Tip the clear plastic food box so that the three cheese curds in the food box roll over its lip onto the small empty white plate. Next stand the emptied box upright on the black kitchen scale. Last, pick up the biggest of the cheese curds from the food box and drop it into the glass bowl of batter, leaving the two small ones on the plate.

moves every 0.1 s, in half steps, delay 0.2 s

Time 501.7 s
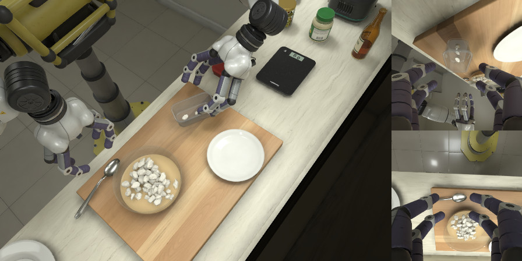C561 R399705347500600500561500579081t529440734i529547730m471547730r471453730e288638309 L486714403435572474538501407123t529575735i529427735m471427735r471573735e519648540

Rt500511484i500497493m500497493r500503493
Rt500511481i500498499m500498499r500502499
Rt500511486
Rt500506501i500495499m500495499r500505499
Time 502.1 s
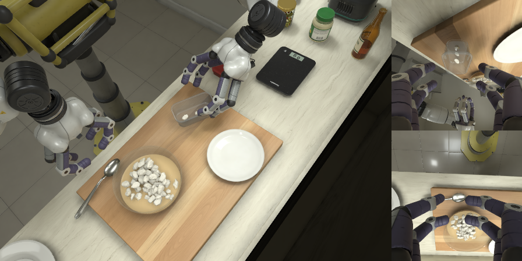C561 R399705348500600500561500579051t529457725i529534711m471534711r471466711e289638309 L486715402436572473538500408122t529574735i529426735m471426735r471574735e519649541

Rt500502504i500489495m500489495r500511495
Rt500499501i500501500m500501500r500499500
Rt500501493
Ri500506503m500506503r500494503 L495510496
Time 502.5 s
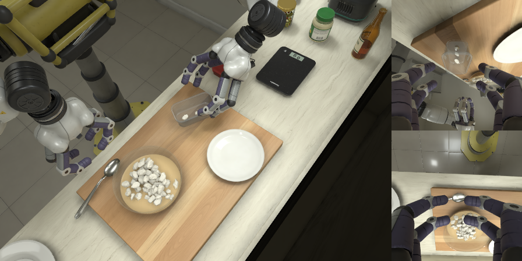C561 R399705348500600500561500579035t529466718i529527708m471527708r471473708e289638309 L486715402436572473538500408122t529574735i529426735m471426735r471574735e519649541

Rt500501496i500502501m500502501r500498501 L483532492
L476554489
L477566490e502520494
L485558493e502520497
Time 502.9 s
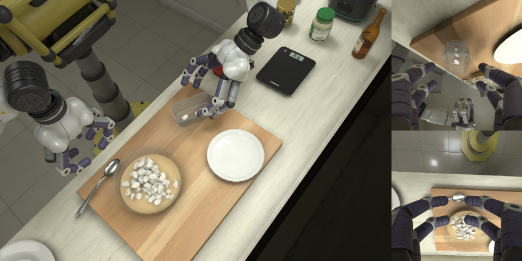C561 R399704348500600500561500579040t529467711i529532711m471532711r471468711e289638309 L485718402436572474538500408122t529574735i529426735m471426735r471574735e519650540

L492542497
L497526500
L500512500
hold
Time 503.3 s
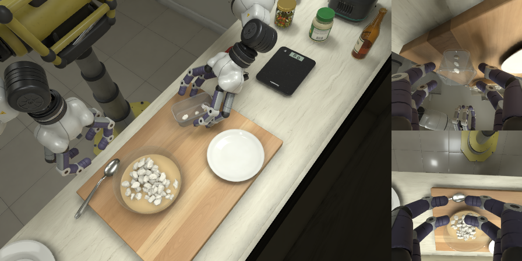C561 R399705348500600500561500579040t529467711i529532711m471532711r471468711e289638309 L481731400435572474538500408122t529574735i529426735m471426735r471574735e520655538

hold
hold
Lt500488500i500512500m500512500r500488500
hold
